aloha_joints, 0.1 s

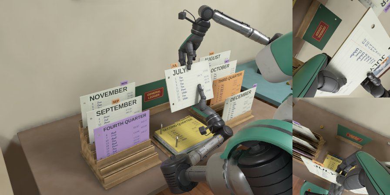R joints 113 47 -81 86 103 -96 65, 507 -158 357, -42 40 -81, 83 -18 -52, 0, tips 13 39 124, 24 53 125, 5 54 125, -10 43 56, -22 42 51. L joints 57 0 -94 86 -68 -76 -94, 462 -188 270, 37 -31 88, -91 6 41, 0, tips 16 -40 124, 22 -54 125, 4 -52 126, -12 -51 121, -27 -50 110. Torso joints 258. Base. Camera -27 659 738, 60 -64 -48, -72 -69 2
[0.999, -0.007, -1.634, 1.504, -1.195, -1.318, -1.635, 0.00, 0.016, -0.040, 0.124, 0.022, -0.054, 0.125, 0.004, -0.052, 0.126, -0.012, -0.051, 0.121, -0.027, -0.050, 0.110, 1.979, 0.814, -1.421, 1.503, 1.805, -1.678, 1.141, 0.00, 0.013, 0.039, 0.124, 0.024, 0.053, 0.125, 0.005, 0.054, 0.125, -0.010, 0.043, 0.056, -0.022, 0.042, 0.051, 0.258, 0.000, 0.000, 0.000]

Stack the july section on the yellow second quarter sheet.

[0.999, -0.007, -1.633, 1.504, -1.195, -1.319, -1.634, 0.00, 0.020, -0.071, 0.108, 0.020, -0.037, 0.117, 0.005, -0.041, 0.120, -0.012, -0.048, 0.120, -0.027, -0.050, 0.109, 1.980, 0.814, -1.421, 1.502, 1.806, -1.680, 1.141, 0.02, 0.013, 0.038, 0.124, 0.024, 0.054, 0.125, 0.004, 0.055, 0.125, -0.010, 0.043, 0.056, -0.021, 0.042, 0.051, 0.258, 0.000, 0.000, 0.000]
